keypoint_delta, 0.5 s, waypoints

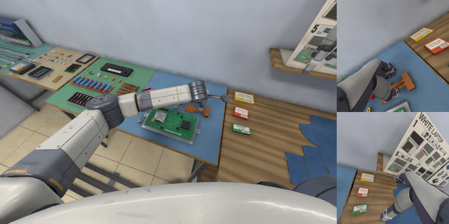R 416 198 325, 0 100 0, 73 0 68, 96, tips 15 -12 123, 21 106 124, 4 106 125, -13 107 122, -28 104 102. L 181 510 414, 13 99 -2, -35 3 -94, 36, tips 15 -21 124, 24 -72 125, 6 -73 125, -10 -40 66, -21 -39 60. Base. Head -5 54. Camera 564, 0 81 59, 100 0 0

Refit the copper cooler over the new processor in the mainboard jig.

R500500500 L499535498501501503500500503t500500500i500500500m500500500r500500500l500499499 B500500500
